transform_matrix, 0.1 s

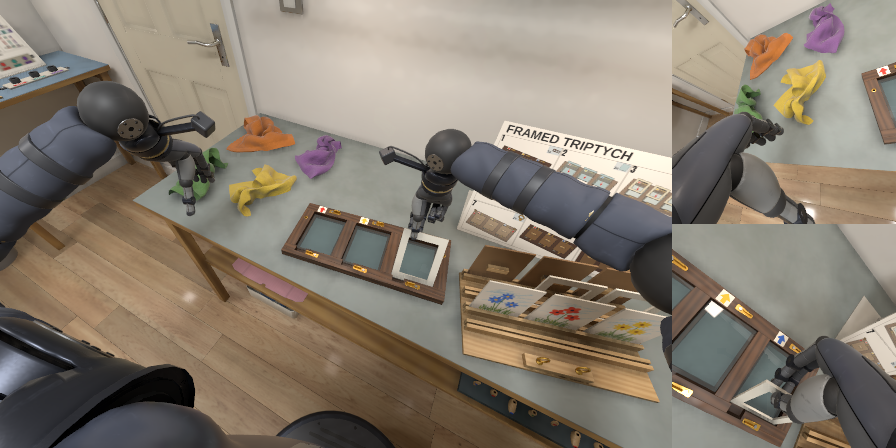R 564 -3 122, -45 -2 -89, 89 -3 -45, 0, tips 15 39 124, 24 54 125, 6 55 125, -10 42 56, -22 42 51. L 423 437 227, -14 -6 -99, -90 -40 15, 96, tips 15 12 123, 21 -106 124, 4 -106 125, -13 -107 122, -28 -104 102. Base. Camera 123 28 612, 62 23 -75, 35 -94 0
right matrix: 0.017 0.891 -0.453 0.564 0.999 -0.029 -0.020 -0.003 -0.031 -0.453 -0.891 0.122; gripper: 0.000; thumb: 0.015 0.039 0.124; index: 0.024 0.054 0.125; middle: 0.006 0.055 0.125; ring: -0.010 0.042 0.056; little: -0.022 0.042 0.051
left matrix: 0.404 -0.904 -0.143 0.423 -0.915 -0.399 -0.059 0.437 -0.003 0.155 -0.988 0.227; gripper: 0.096; thumb: 0.015 0.012 0.123; index: 0.021 -0.106 0.124; middle: 0.004 -0.106 0.125; ring: -0.013 -0.107 0.122; little: -0.028 -0.104 0.102
base: 0.000 0.000 0.000

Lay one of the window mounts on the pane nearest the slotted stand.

right matrix: 0.006 0.861 -0.509 0.570 0.999 -0.024 -0.029 -0.005 -0.037 -0.508 -0.860 0.116; gripper: 0.005; thumb: 0.015 0.036 0.124; index: 0.024 0.057 0.125; middle: 0.006 0.058 0.125; ring: -0.010 0.041 0.056
left matrix: 0.404 -0.904 -0.143 0.424 -0.915 -0.399 -0.059 0.436 -0.004 0.155 -0.988 0.227
